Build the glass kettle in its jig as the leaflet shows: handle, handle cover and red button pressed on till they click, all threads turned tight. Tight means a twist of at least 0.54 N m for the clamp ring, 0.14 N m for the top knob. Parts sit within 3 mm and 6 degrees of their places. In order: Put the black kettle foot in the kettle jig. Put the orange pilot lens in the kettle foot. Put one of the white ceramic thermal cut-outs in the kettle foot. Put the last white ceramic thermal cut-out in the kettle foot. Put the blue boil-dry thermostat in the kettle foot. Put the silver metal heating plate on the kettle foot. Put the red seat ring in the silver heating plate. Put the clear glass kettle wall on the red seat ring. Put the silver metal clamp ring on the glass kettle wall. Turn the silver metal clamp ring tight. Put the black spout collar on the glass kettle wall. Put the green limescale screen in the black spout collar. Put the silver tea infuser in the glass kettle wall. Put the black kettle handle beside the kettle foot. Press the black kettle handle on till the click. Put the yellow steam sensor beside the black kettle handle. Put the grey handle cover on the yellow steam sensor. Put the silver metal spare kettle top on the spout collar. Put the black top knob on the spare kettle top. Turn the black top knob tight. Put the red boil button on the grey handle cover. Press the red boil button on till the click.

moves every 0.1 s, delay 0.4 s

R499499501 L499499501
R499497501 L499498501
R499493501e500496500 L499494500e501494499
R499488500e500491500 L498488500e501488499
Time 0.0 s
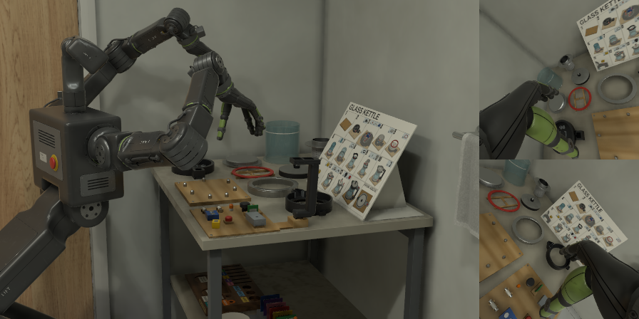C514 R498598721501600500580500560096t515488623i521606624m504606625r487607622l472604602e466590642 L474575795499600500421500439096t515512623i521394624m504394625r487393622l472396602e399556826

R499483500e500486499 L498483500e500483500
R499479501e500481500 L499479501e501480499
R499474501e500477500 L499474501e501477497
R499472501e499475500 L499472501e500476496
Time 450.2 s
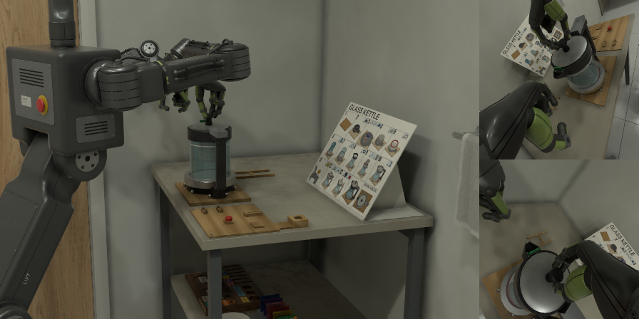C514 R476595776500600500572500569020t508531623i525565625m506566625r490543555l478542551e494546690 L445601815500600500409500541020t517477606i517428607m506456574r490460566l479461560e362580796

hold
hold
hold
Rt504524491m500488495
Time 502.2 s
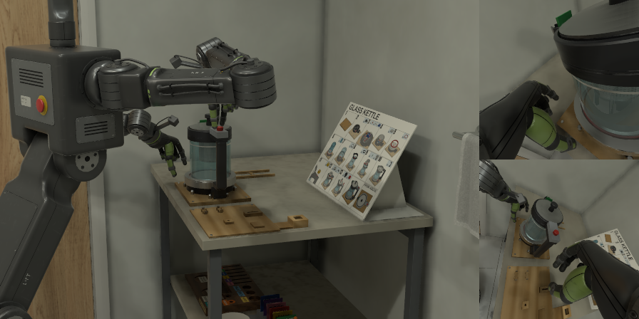C514 R485589709500600500524500597027t515526624i523568625m506568625r490540566l478539559e506550615 L452638786536593503471515405054t515501624i515406625m506456574r490460566l479461560e353609779

L497484512503519503500e487474514
L497484511502519503500e489473513
L497484511502518504500
L497484511503518504500
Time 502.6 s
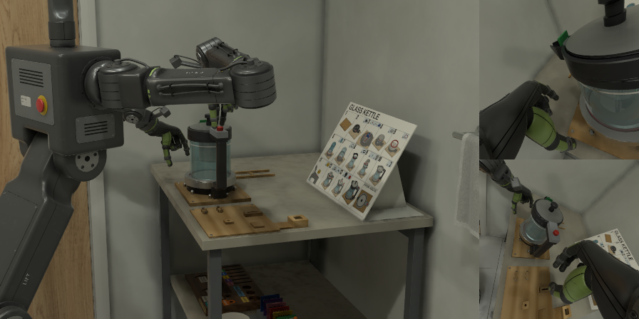C514 R485589710500600500524500597027t515526624i523568625m506568625r490540566l478539559e506550615 L450631791532595499446517418055t515501624i515406625m506456574r490460566l479461560e347601785

L498484511503519503500
L497484511503519503500
L497483511502519503500
L498483511502519503500
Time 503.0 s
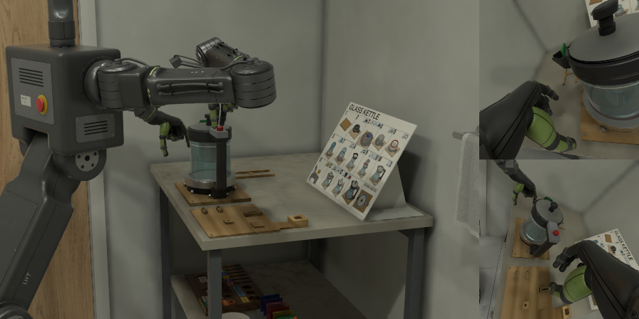C514 R485589710500600500524500597027t515526624i523568625m506568625r490540566l478539559e506550615 L449625796525597495425516436055t515501624i515406625m506456574r490460566l479461560e342590791

L498484511503519504500
L497484510503520504500
L498483509503520503500
L498483510503519503500
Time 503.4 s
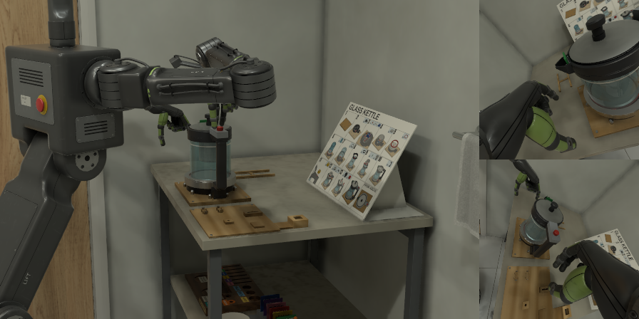C514 R485589710500600500524500597027t515526624i523568625m506568625r490540566l478539559e506550615 L448618801519598493409515461055t515501624i515406625m506456574r490460566l479461560e340582794

L498484510503519503500
L498484510503520503500
L497483510503520503500
L497483510503519504500
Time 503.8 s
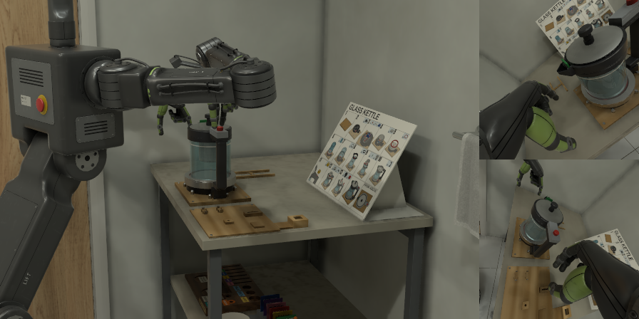C514 R485589710500600500524500597027t515526624i523568625m506568625r490540566l478539559e506550615 L447612806512599494401511488055t515501624i515406625m506456574r490460566l479461560e342577796

L498484510503518504500
L498485509503518503500
L498486507503515502500
L498491504502509501500
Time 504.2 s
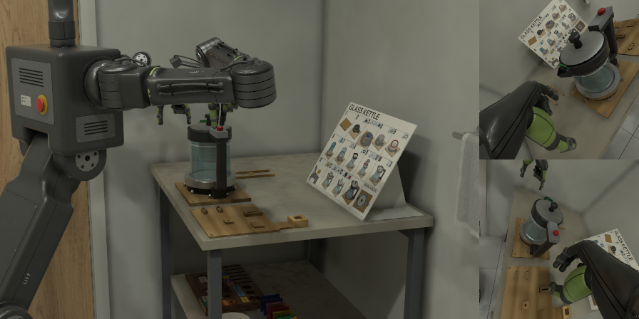C514 R485589710500600500524500597027t515526624i523568625m506568625r490540566l478539559e506550615 L446605811506600496402506517055t515501624i515406625m506456574r490460566l479461560e349574797

hold
hold
hold
hold
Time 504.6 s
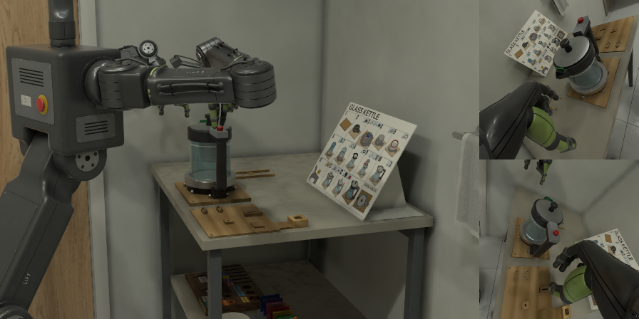C514 R485589710500600500524500597027t515526624i523568625m506568625r490540566l478539559e506550615 L446600815501600500408501539055t515501624i515406625m506456574r490460566l479461560e357571799

hold
L500500499
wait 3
L499499499
hold
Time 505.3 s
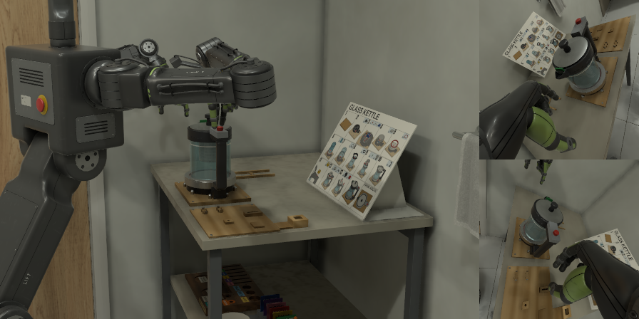C514 R485589710500600500524500597027t515526624i523568625m506568625r490540566l478539559e506550615 L446600815501600500409501540055t515501624i515406625m506456574r490460566l479461560e358570799

hold
hold
hold
hold
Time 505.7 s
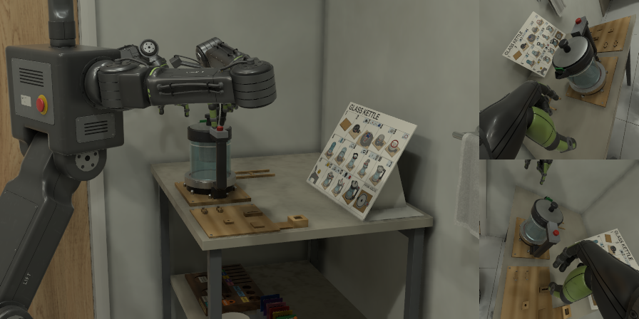C514 R485589710500600500524500597027t515526624i523568625m506568625r490540566l478539559e506550615 L446600815501600500409501540055t515501624i515406625m506456574r490460566l479461560e358570799

hold
hold
hold
hold
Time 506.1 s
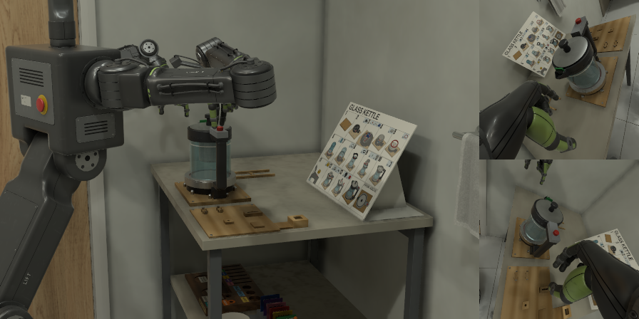C514 R485589710500600500524500597027t515526624i523568625m506568625r490540566l478539559e506550615 L446600815501600500409501540055t515501624i515406625m506456574r490460566l479461560e358570799

done
